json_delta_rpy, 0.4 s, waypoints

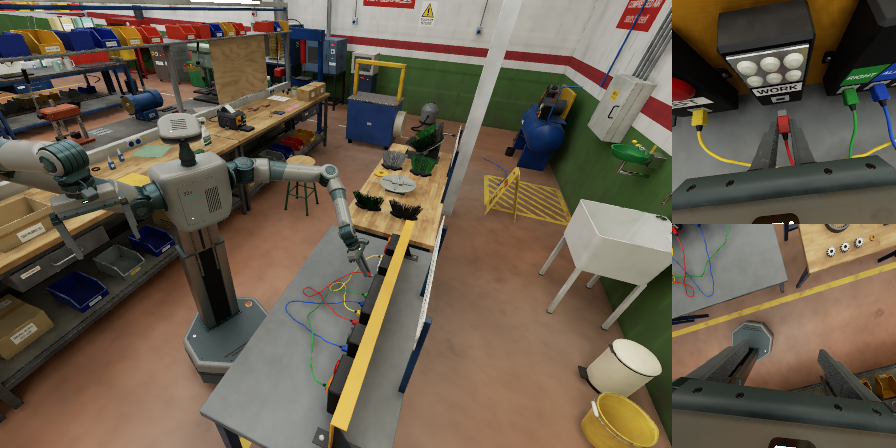R 456 -380 631, 0 0 -100, 0 -100 0, 128. L 681 548 78, 45 21 -87, 43 -90 0, 21. Base. Camera 1352 -376 1210, -57 57 -59, 68 73 5

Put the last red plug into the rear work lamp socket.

{"right": {"position": {"x": -0.9, "y": -0.4, "z": 0.2}, "rotation": {"roll": 0.0, "pitch": -0.1, "yaw": 0.0}}, "left": {"position": {"x": 5.5, "y": 2.6, "z": -7.3}, "rotation": {"roll": 0.1, "pitch": -0.2, "yaw": 0.0}, "grip": 0.00}, "base": {"forward": 0.8, "left": 0.2, "turn_left": 0.0}}
